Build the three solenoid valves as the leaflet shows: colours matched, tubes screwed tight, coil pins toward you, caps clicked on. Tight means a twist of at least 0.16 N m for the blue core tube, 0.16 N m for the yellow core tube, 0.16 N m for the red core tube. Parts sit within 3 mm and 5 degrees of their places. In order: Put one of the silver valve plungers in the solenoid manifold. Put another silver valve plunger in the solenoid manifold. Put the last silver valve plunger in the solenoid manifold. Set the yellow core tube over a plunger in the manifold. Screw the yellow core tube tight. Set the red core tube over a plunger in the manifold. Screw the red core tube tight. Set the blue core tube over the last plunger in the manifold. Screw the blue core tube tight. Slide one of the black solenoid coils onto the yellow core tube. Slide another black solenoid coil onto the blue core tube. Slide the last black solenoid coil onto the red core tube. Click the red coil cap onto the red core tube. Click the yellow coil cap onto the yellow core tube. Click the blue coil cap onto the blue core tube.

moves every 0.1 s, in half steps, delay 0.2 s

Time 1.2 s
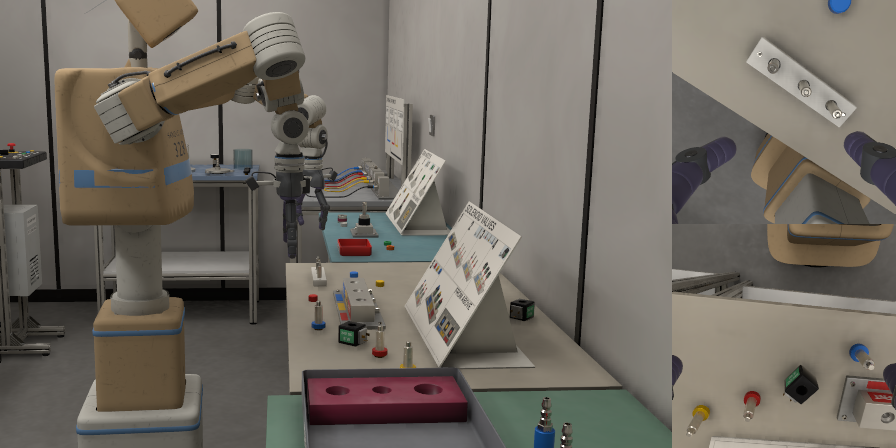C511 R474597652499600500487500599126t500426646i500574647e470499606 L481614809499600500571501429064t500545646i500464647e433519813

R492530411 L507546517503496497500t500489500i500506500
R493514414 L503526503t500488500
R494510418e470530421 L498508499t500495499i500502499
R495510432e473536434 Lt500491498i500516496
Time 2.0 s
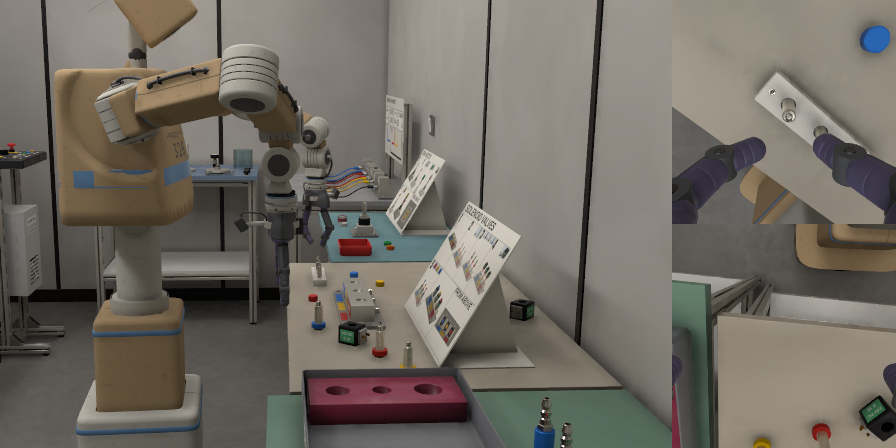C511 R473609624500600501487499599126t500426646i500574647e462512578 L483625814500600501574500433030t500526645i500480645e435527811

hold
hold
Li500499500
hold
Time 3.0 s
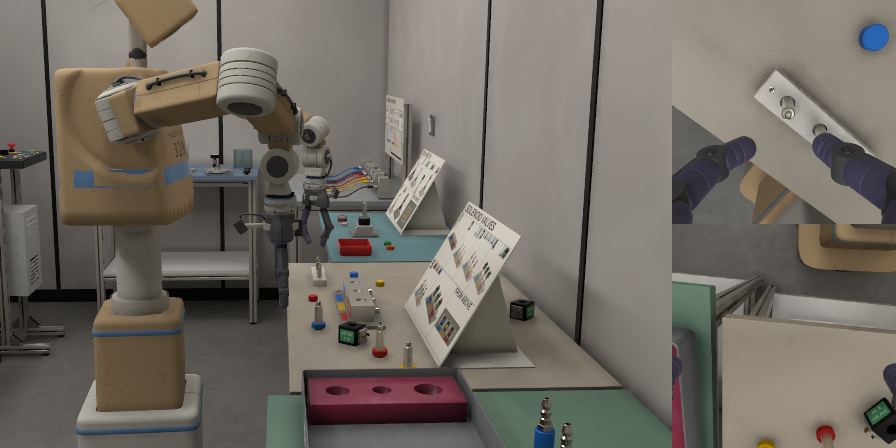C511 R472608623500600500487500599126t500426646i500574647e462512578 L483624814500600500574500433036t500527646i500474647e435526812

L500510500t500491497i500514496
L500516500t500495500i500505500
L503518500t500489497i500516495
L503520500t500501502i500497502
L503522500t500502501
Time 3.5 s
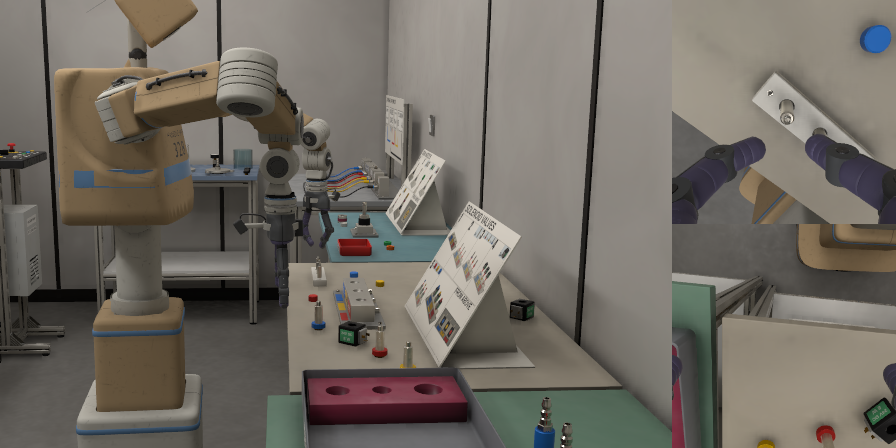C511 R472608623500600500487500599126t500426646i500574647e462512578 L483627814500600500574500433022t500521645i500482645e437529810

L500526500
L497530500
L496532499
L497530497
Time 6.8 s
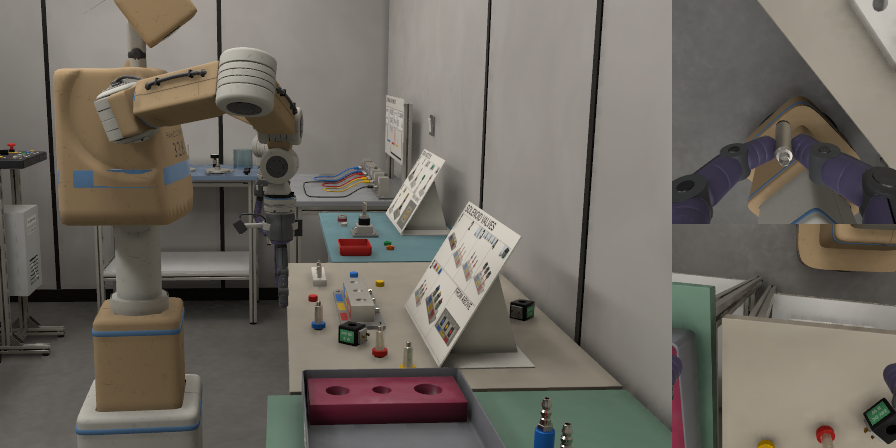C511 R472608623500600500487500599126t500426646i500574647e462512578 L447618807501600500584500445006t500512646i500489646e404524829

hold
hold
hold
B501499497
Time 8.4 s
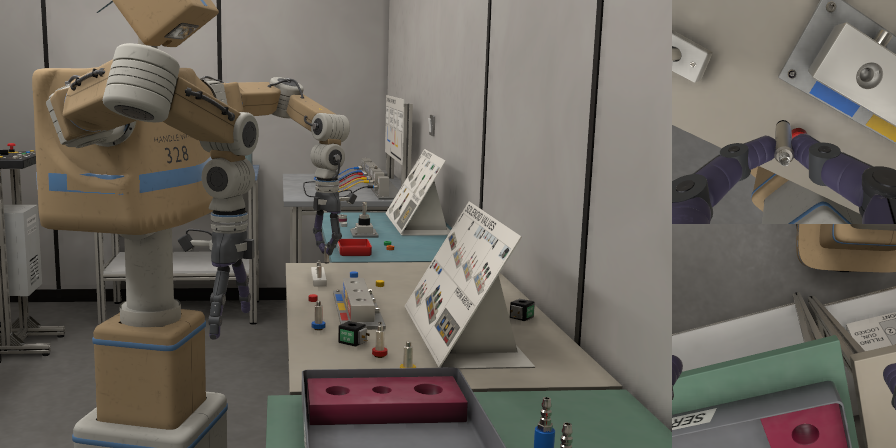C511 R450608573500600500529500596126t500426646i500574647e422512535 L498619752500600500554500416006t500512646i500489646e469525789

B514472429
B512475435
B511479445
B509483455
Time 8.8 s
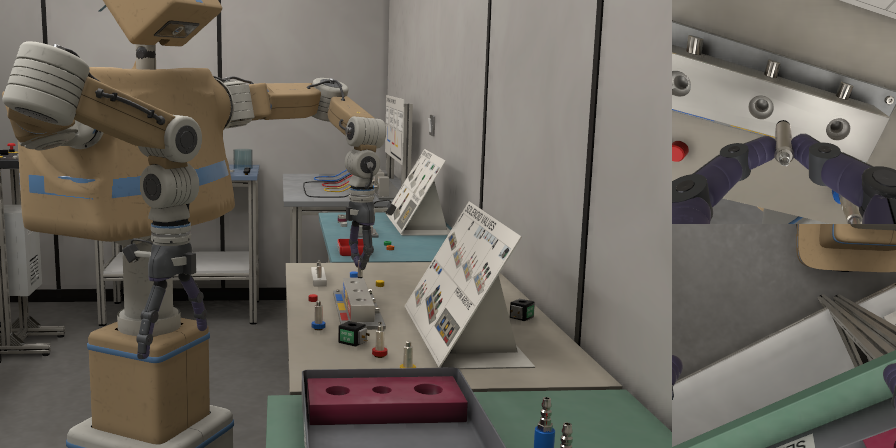C511 R431608551500600500548500588126t500426646i500574647e396512521 L515618716500600500536500407006t500512646i500489646e495525760

B507487466
B504492479
hold
hold
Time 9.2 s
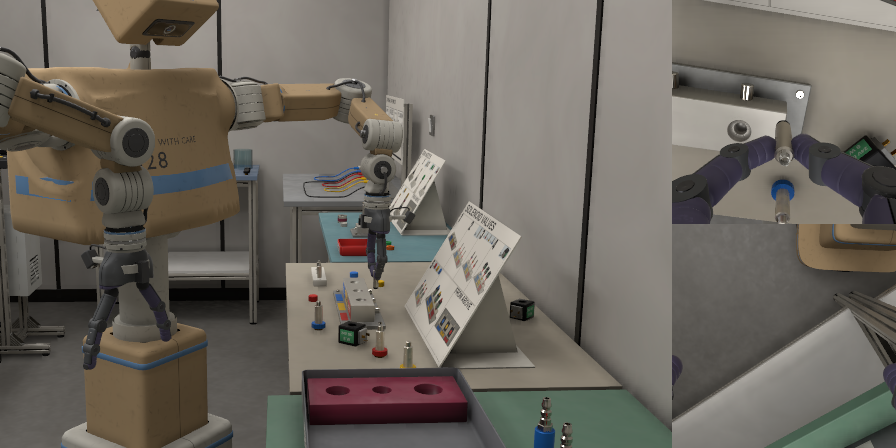C511 R420608542500600500557500582126t500426646i500574647e382512516 L521618698500600500526500403006t500512646i500489646e506525743

hold
hold
hold
hold
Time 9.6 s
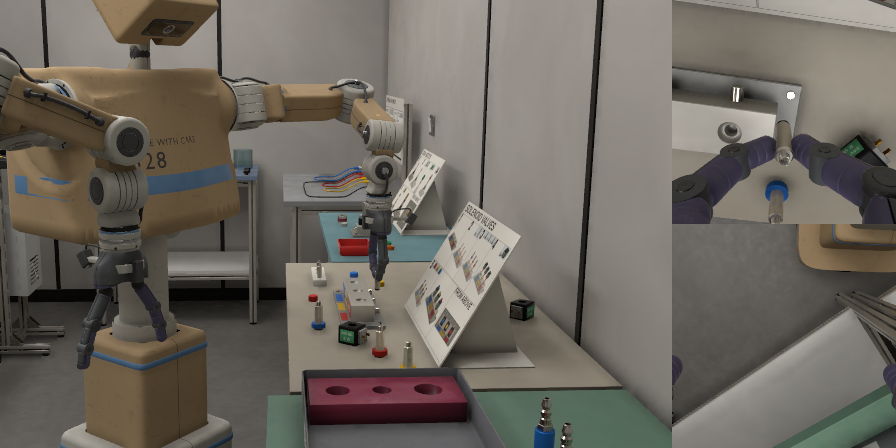C511 R420608542500600500557500582126t500426646i500574647e382512516 L521619698500600500525500403006t500512646i500489646e506525742

hold
hold
L494492519
L488488538500498500500
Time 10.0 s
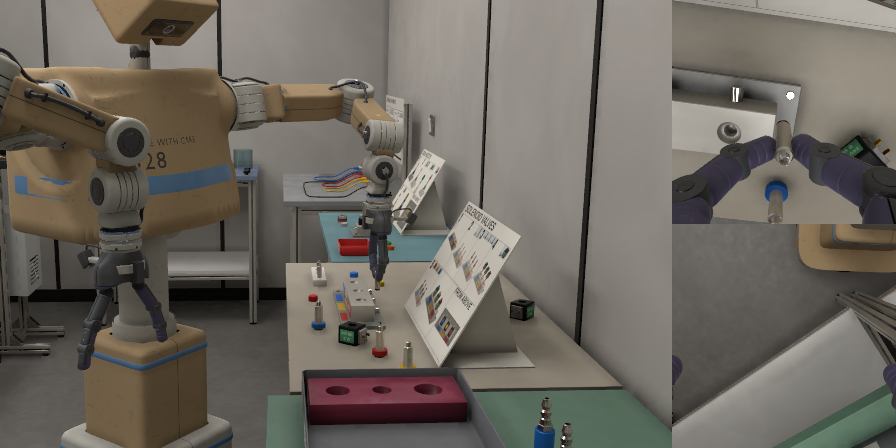C511 R420608542500600500557500582126t500426646i500574647e382512516 L521619698500600500526500403006t500512646i500489646e506525743

L484488558500494500500
L481488574500492500500
L478492592500490500500
L473496604500488500500
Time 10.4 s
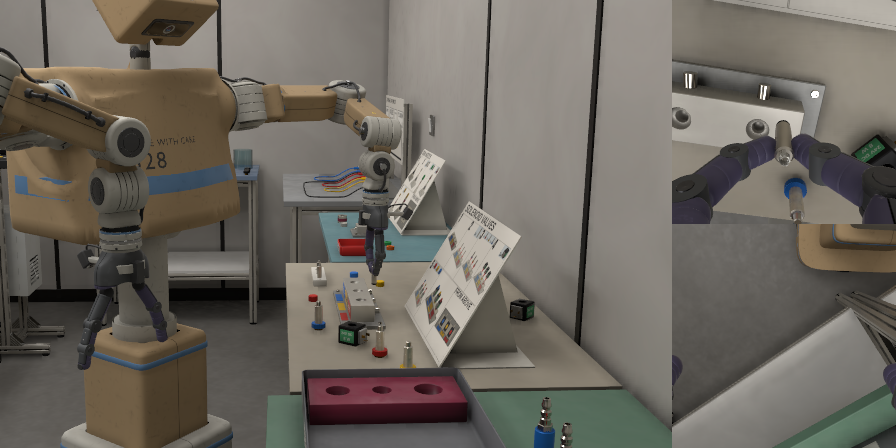C511 R420608542500600500557500582126t500426646i500574647e382512516 L518617709500600500529500404006t500512646i500489646e498527753

L471498610500486500500
L472500608501486498500e413504554
L473504604501488498500e425482541
Re502500501 L477508597501492498500e441468528
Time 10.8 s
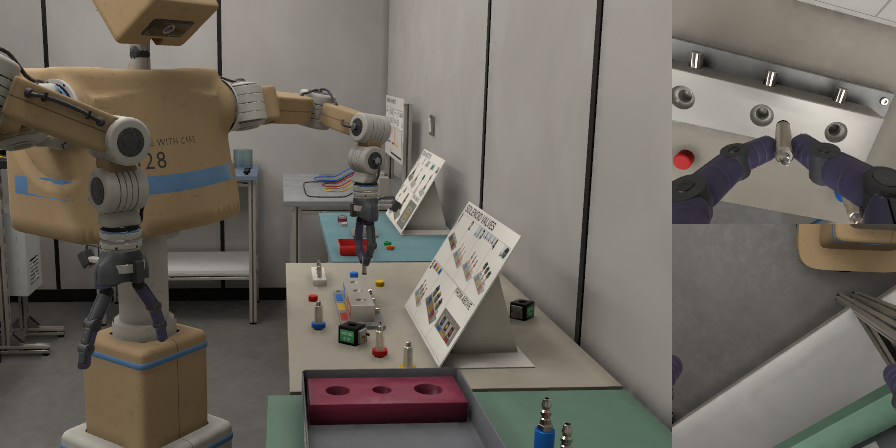C511 R420608542500600500557500582126t500426646i500574647e382512516 L513617731500600499538499407006t500512646i500489646e478531767

L483514575501494498500t500489495i500514494e460472516
L486522559
L491526535501498498500
L493528518
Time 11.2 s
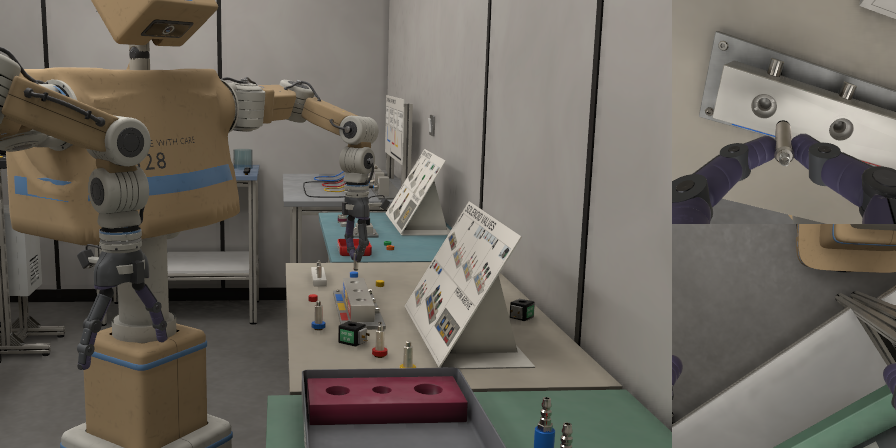C511 R420608542500600500557500582126t500426646i500574647e382512516 L509620747500600499542499409006t500512646i500489646e468526771

L496518505
hold
hold
hold
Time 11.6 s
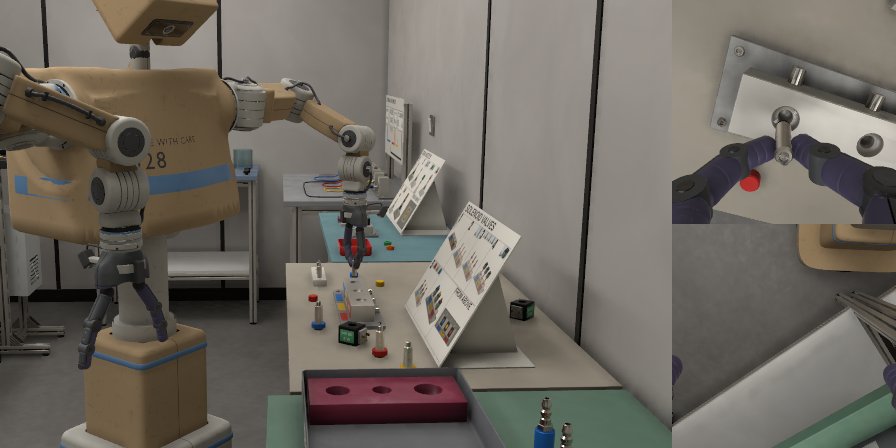C511 R420608542500600500557500582126t500426646i500574647e382512516 L509625750500600500542499409006t500512646i500489646e468526771

hold
hold
L498496496
hold
hold
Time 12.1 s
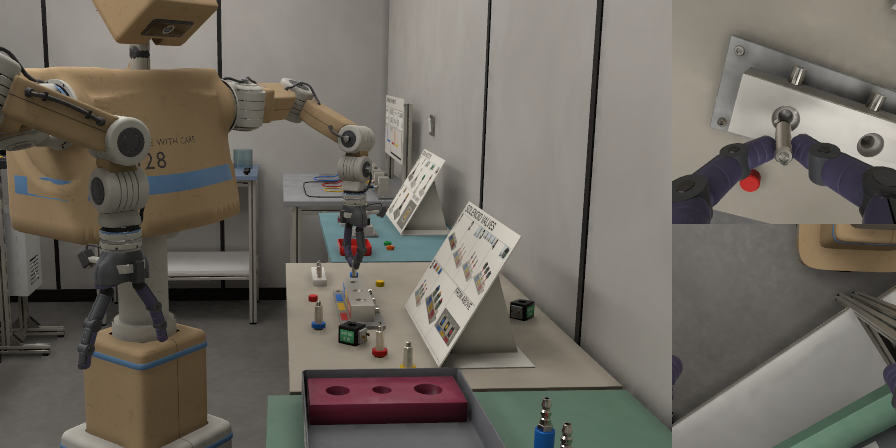C511 R420608542500600500557500582126t500426646i500574647e382512516 L509625750501600500542499409006t500512646i500489646e468526771

hold
L499506502
L500514500
L500518500
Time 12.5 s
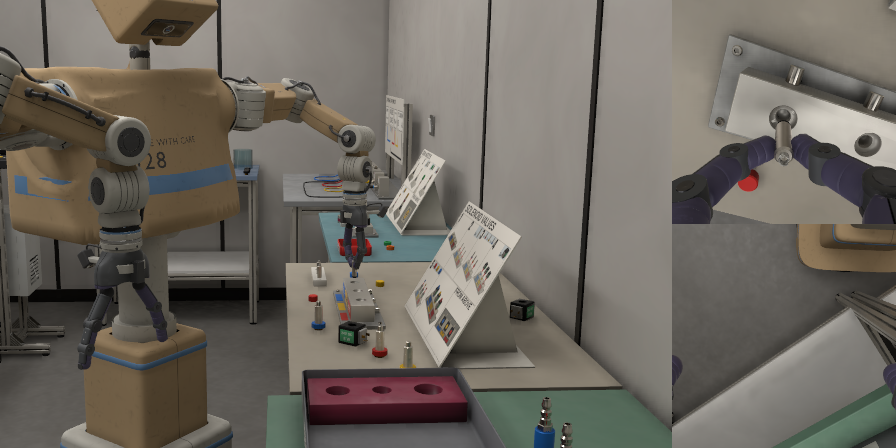C511 R420608542500600500557500582126t500426646i500574647e382512516 L509625750501600500542499409006t500512646i500489646e469526771

L497522500
L498522499
L498520499
L497512500
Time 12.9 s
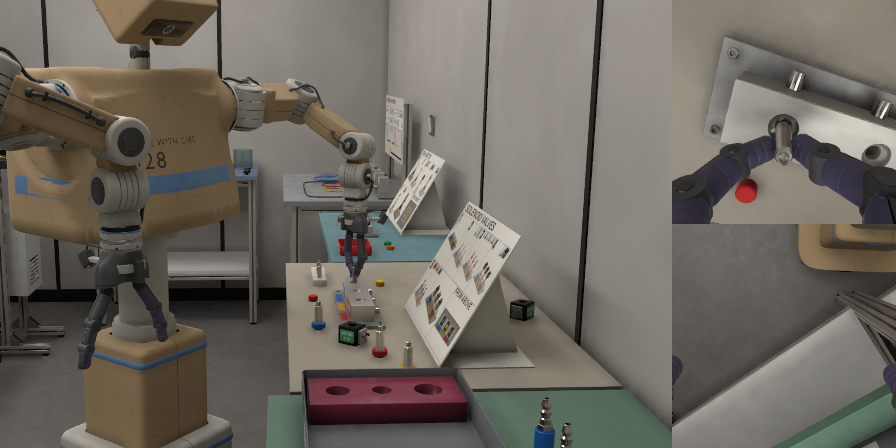C511 R420608542500600500557500582126t500426646i500574647e382512516 L509630749500600500542500409006t500512646i500489646e472527770

hold
hold
L497498500t500492497i500511496
L497500500t500497499i500504499
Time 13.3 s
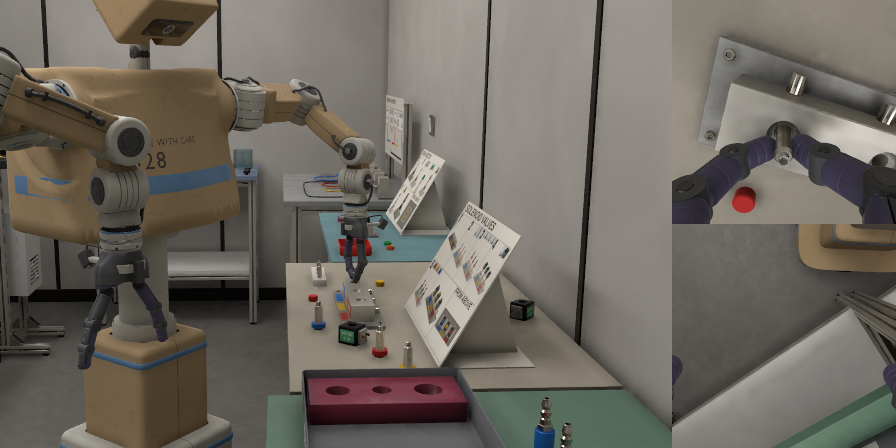C511 R420608542500600500557500582126t500426646i500574647e382512516 L509632750501600500542499409006t500512646i500488646e472527769

L497498500t500501500i500499500
L497494500t500503500i500497500
L497478500t500505500i500495500
L497458500t500514500i500486500
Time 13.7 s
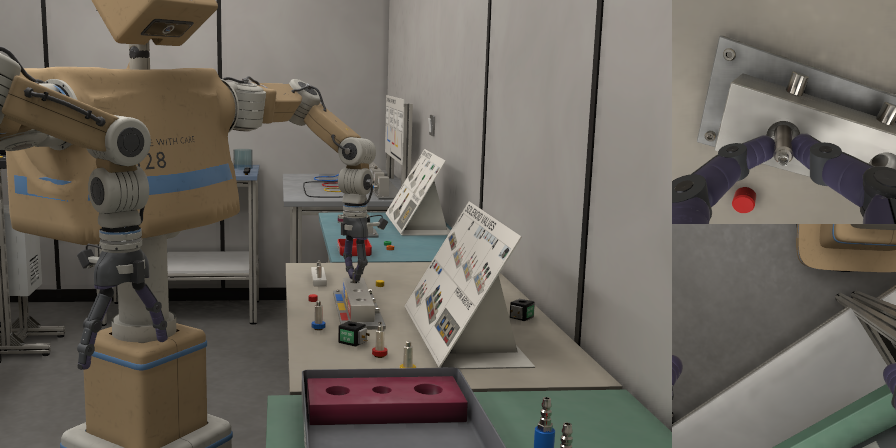C511 R420608542500600500557500582126t500426646i500574647e382512516 L509632750501600500542499409010t500514646i500486647e472527769

L495444503500494500500t500512500i500488500e474498509
L491442511500488500500t500508500i500492500
L481454528500480500500
L471468549500472503500
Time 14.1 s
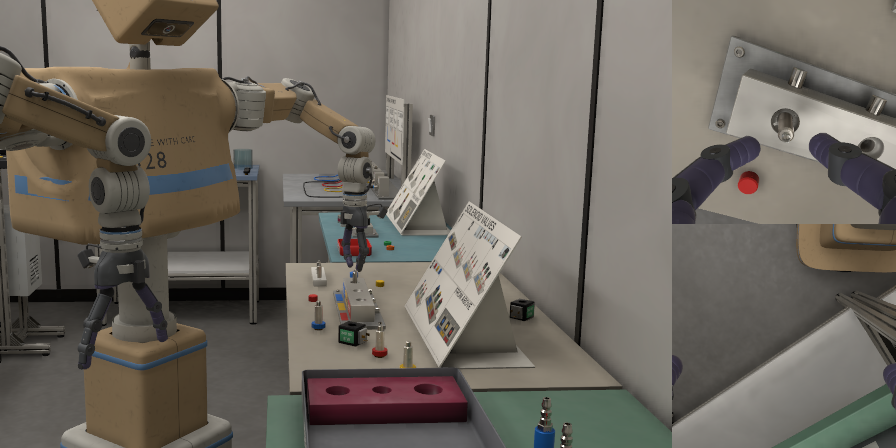C511 R420608542500600500557500582126t500426646i500574647e382512516 L509623751501600499546499411035t500526646i500475647e466526771

L461478569500460503500
L453484584500452500500e438492510
L444490597500448500500e431498509
L443496599500452500500
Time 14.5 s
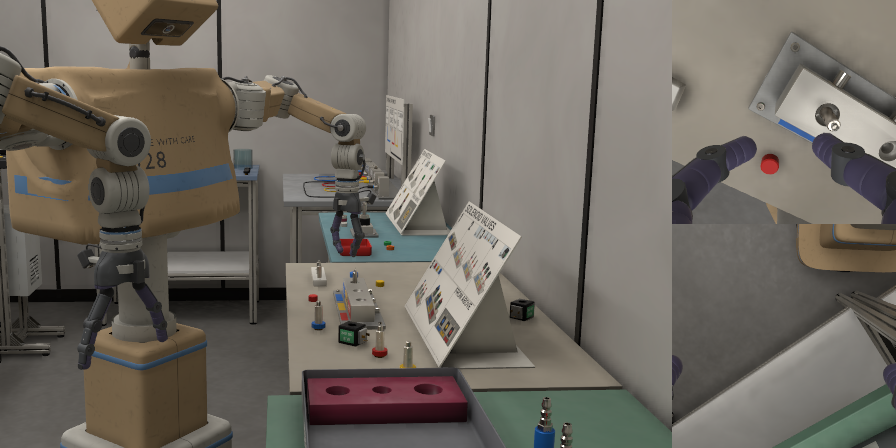C511 R420608542500600500557500582126t500426646i500574647e382511516 L502618764500600500568499427036t500527646i500474647e455523774

L447500594502458501500
L449504589502464501500
L460512571503474500500
L468520555503484500500
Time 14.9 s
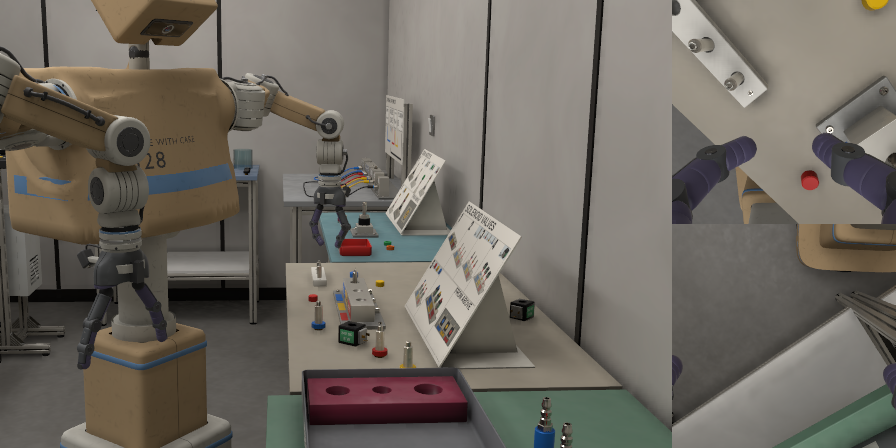C511 R420608542500600500557500582126t500426646i500574647e382512516 L490618784500600499587500451036t500527646i500474647e445522774

L480526533e497520500
L490528515
L495518503
L497504500
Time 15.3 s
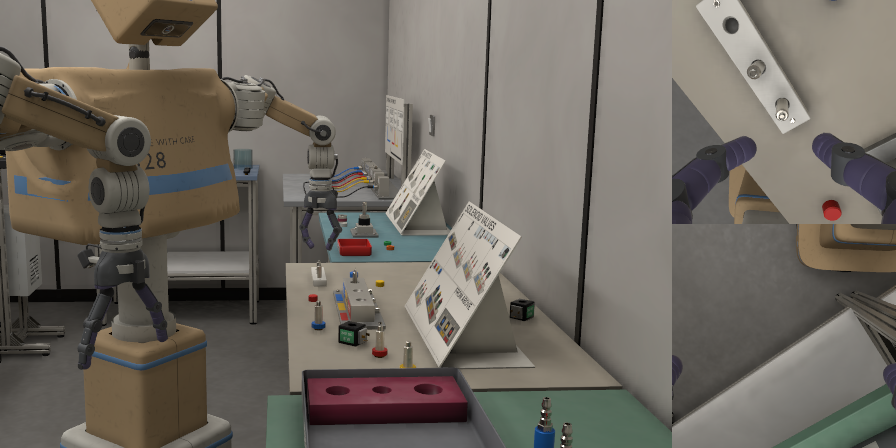C511 R420608542500600500557500582126t500426646i500574647e382512516 L486624792500600500591500458036t500527646i500474647e444526774

hold
hold
L497506500t500499500i500502500
L498518499t500495499i500508498
L498526499t500499500i500502500
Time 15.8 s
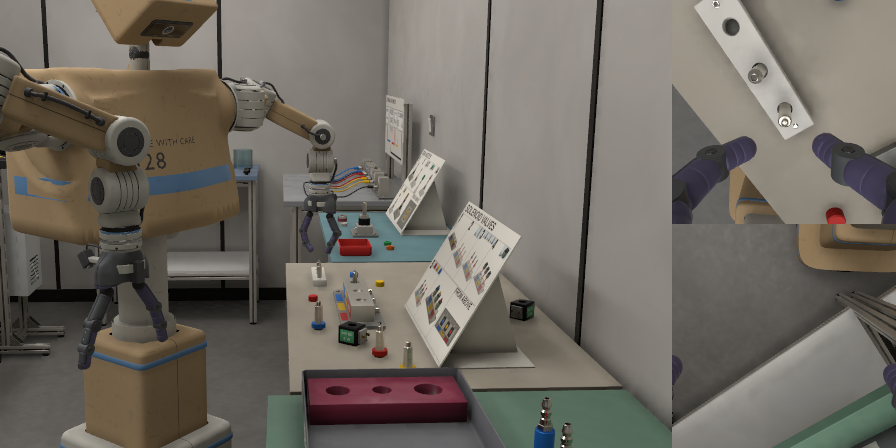C511 R420608542500600500557500582126t500426646i500574647e382512516 L486625792500600500591500458036t500527646i500474647e444526774

L497530497t500495499i500507498
L496532499t500498501i500500501
L496532499t500497499i500504499
L496532499t500501500i500498501
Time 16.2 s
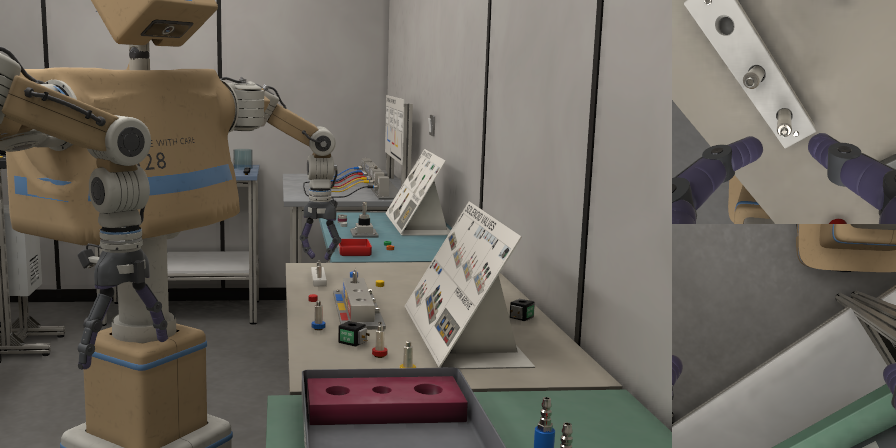C511 R420608542500600500557500582126t500426646i500574647e382512516 L486631792500600500591500458026t500523645i500480645e446530774

L498530499t500500501i500499501
L498516499t500500501
L497502500
hold
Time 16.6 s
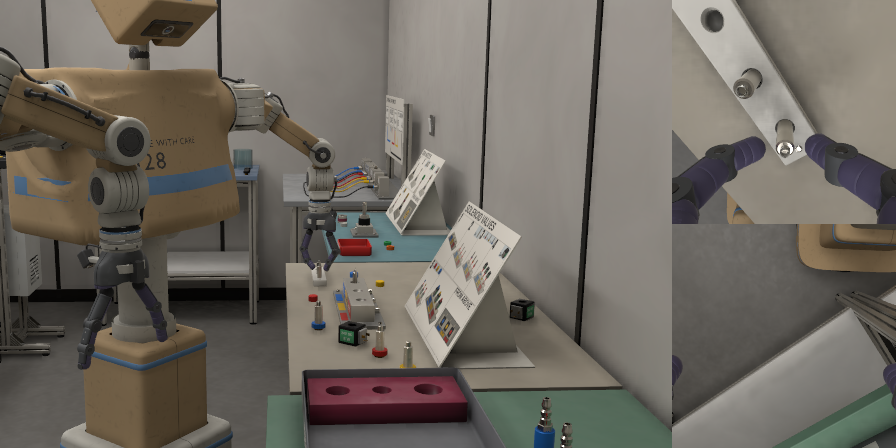C511 R420608542500600500557500582126t500426646i500574647e382512516 L486638792500600500591500458026t500522646i500479646e448533774

hold
L497498500t500494500i500505500
hold
Lt500494500i500506500
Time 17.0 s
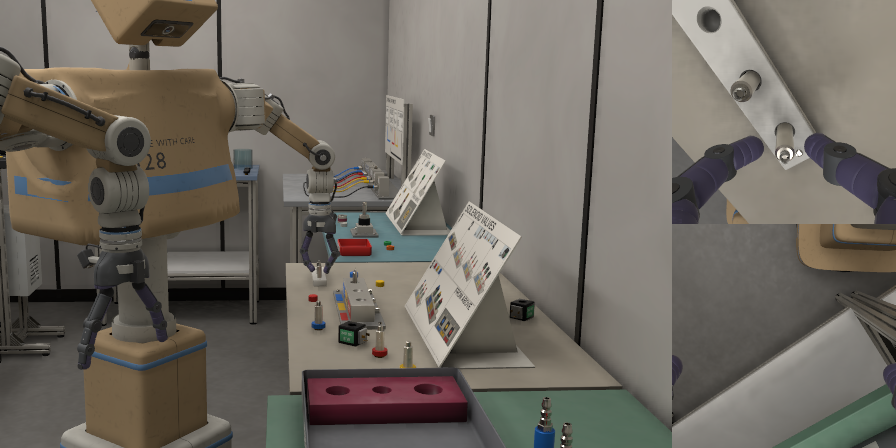C511 R420608542500600500557500582126t500426646i500574647e382512516 L486638792500600500591500458025t500521646i500479647e448533774

Lt500494500i500506500
Lt500495500i500506500
Lt500494500i500506500
L498498499498498499500t500498499i500503499
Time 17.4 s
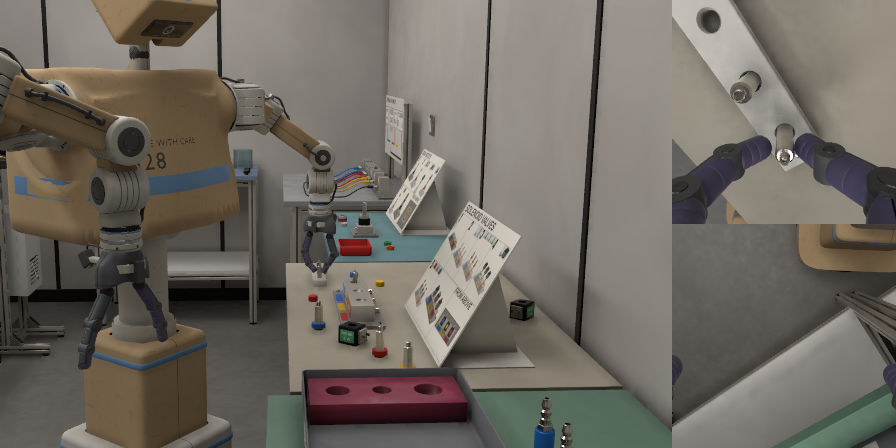C511 R420608542500600500557500582126t500426646i500574647e382512516 L486639792500600500591500458011t500513646i500486647e448533774

L498494499t500494497i500509496e493508499
L497478500500500500500t500490495i500515493e492496501
L494458500t500489495i500517492
L496438499t500489495
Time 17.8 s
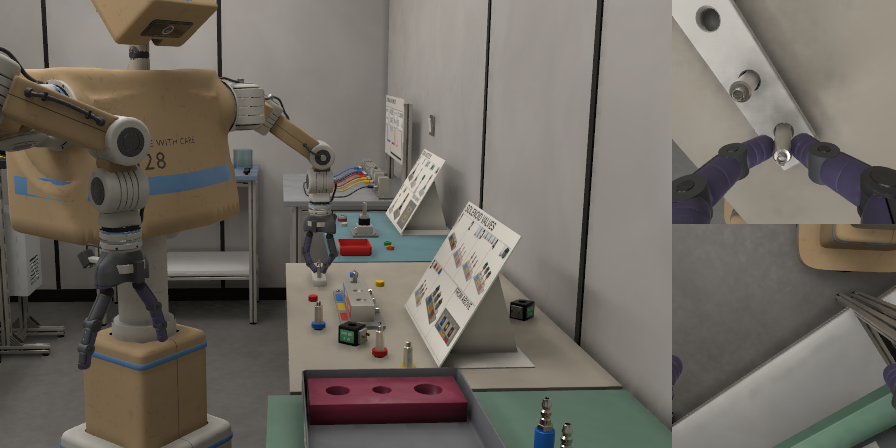C511 R420608542500600500557500582126t500426646i500574647e382512516 L486638792500600500591500458007t500512646i500487647e447534774

L498426496t500489495
L501430490
L504438480
L510450458
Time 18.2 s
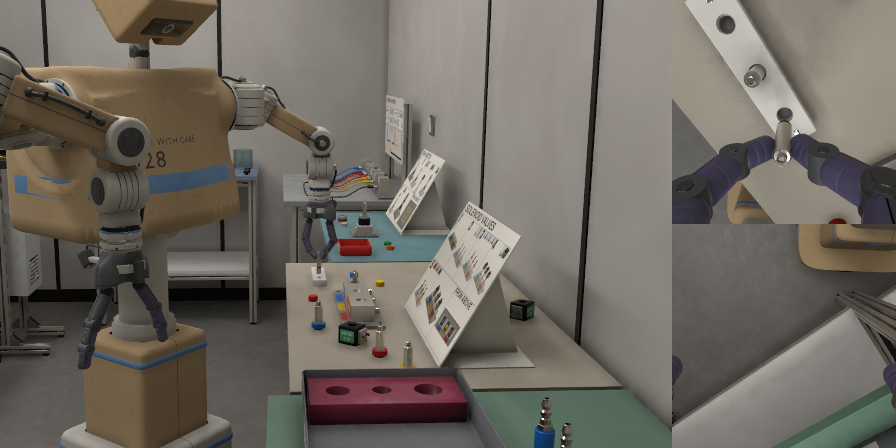C511 R420608542500600500557500582126t500426646i500574647e382512516 L486625791500600500591500458006t500511646i500488646e444525774

L517460438500500500500
L524464415e508480499
L527466402e523472498
L529470390e537472497
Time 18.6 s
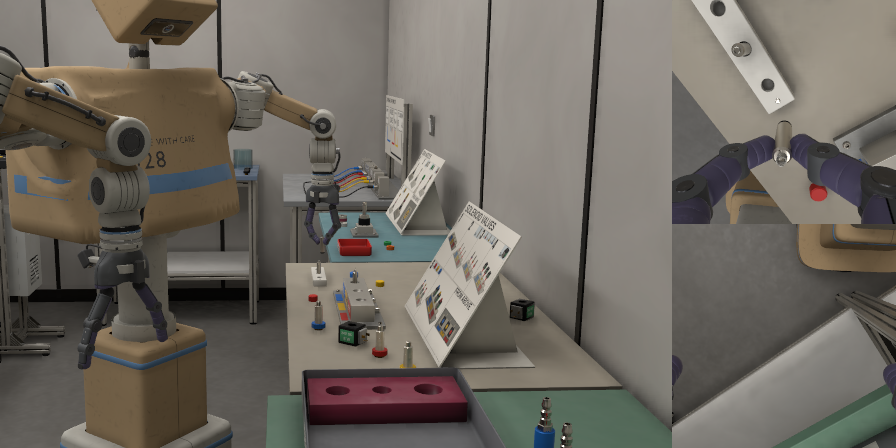C511 R420608542500600500557500582126t500426646i500574647e383511516 L489616782500600501591500458006t500511646i500488646e443520774

L531476392e552484495
L531482389e565486493
L529492390e576496489
L531504389e587514485
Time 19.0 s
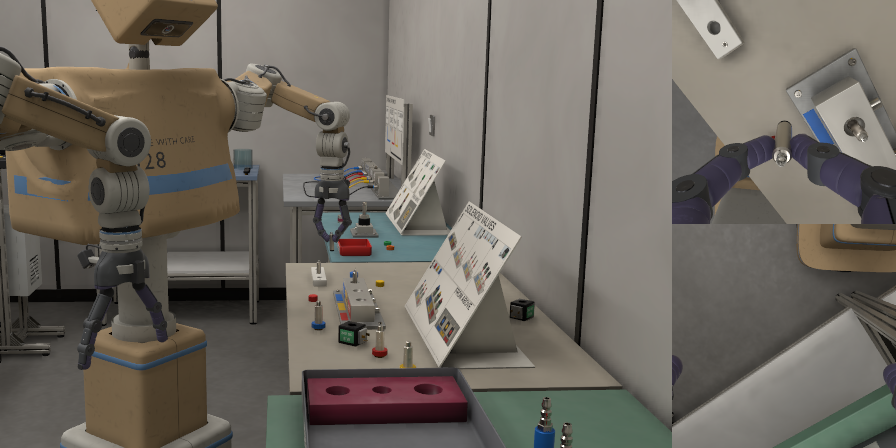C511 R420608542500600500557500582126t500426646i500574647e382512516 L497611759500600501591500458006t500511646i500488646e453516773

L531512392
L531522394
L528530395498500499500
L527524396
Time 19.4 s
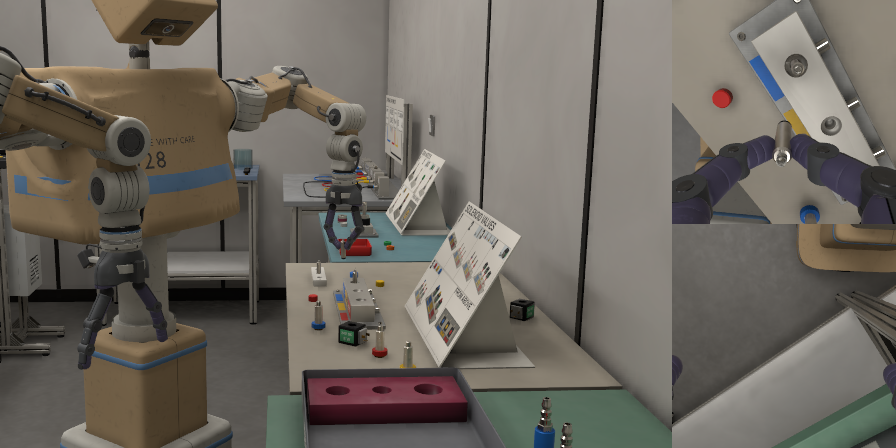C511 R420608542500600500557500582126t500426646i500574647e382511516 L504612737500600501591500458006t500511646i500488646e473520769

L526512406498500499500
L521516421
L514526441
L508532467
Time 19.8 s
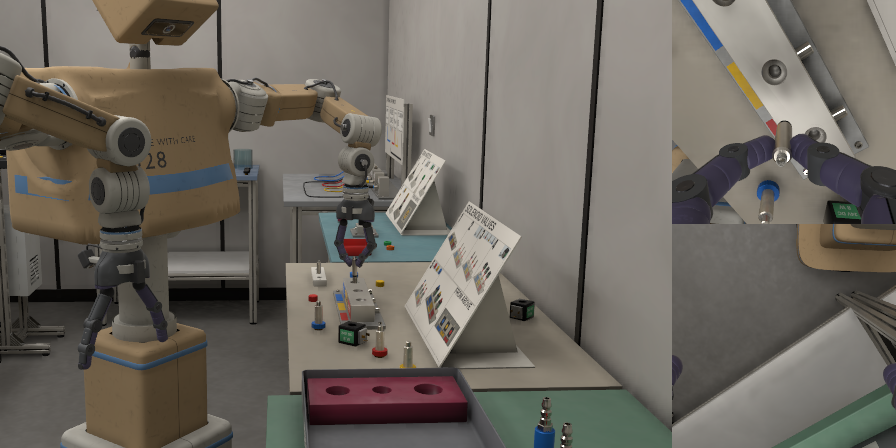C511 R420608542500600500557500582126t500426646i500574647e382511516 L510617716500600500591500458006t500511646i500488646e491528758

L502532486
L498520496
hold
hold
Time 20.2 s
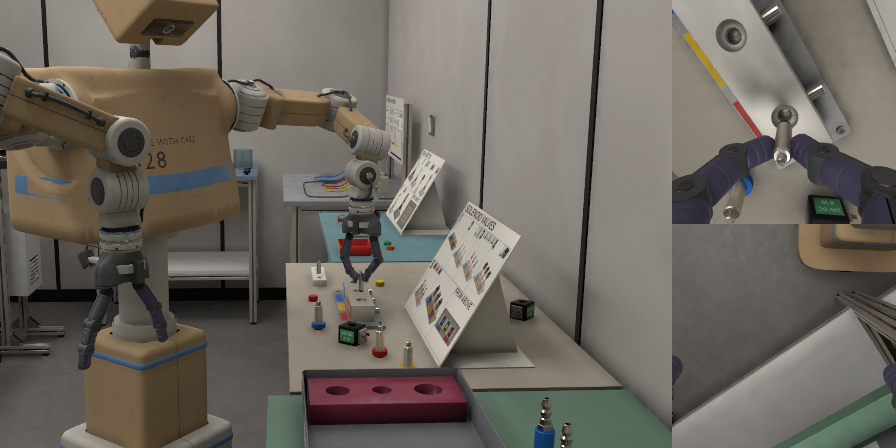C511 R420608542500600500557500582126t500426646i500574647e382511516 L512625710500600500591500458006t500511646i500488646e496532754

hold
L497504500500500503500
L500512500503500505500
L500518500
L499522502
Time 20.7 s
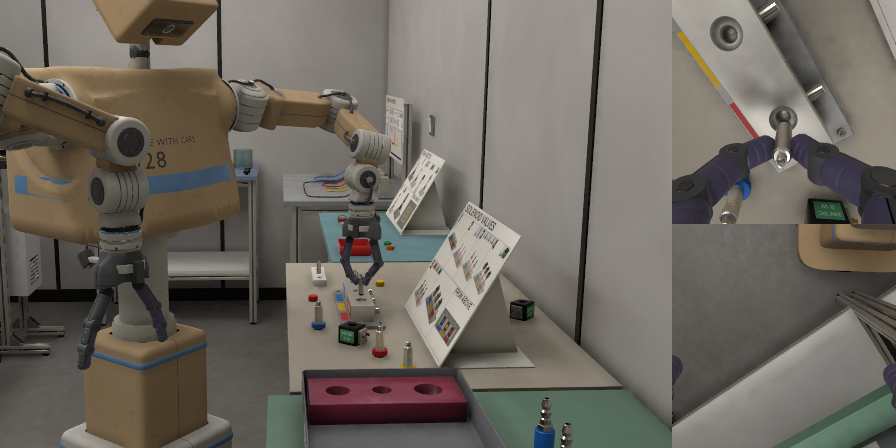C511 R420608542500600500557500582126t500426646i500574647e382511516 L512626709499600500591501458006t500511646i500488646e497532753

L497524500
L497522500500500500500
L497512500
hold
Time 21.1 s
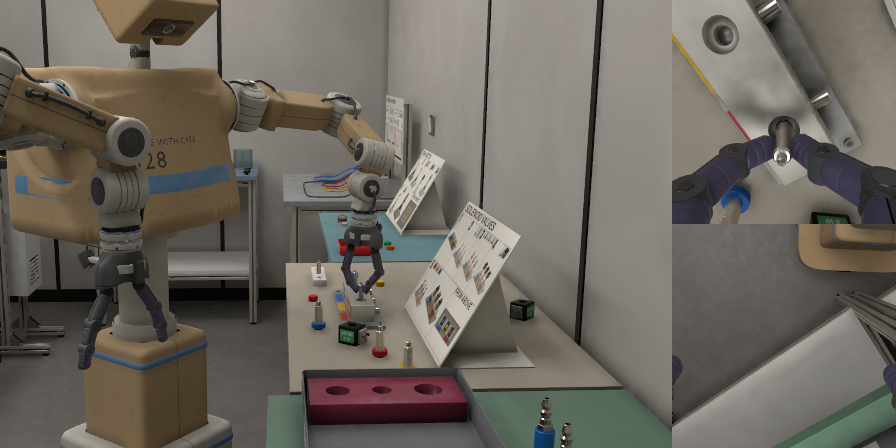C511 R420608542500600500557500582126t500426646i500574647e382511516 L513631710498600501591503458006t500511646i500488646e498535751

hold
L497496500
Lt500492497i500513495
L497498500t500497499i500504499
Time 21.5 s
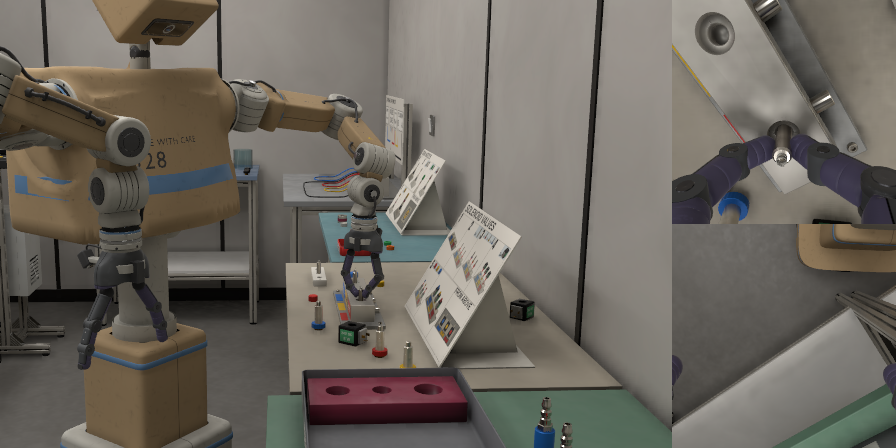C511 R420608542500600500557500582126t500426646i500574647e382511516 L513632710498600501591503458006t500511646i500488646e498535751

Lt500501500i500499500
Lt500503500i500497500
L498494499t500505500i500495500
L497478500t500515500i500486500
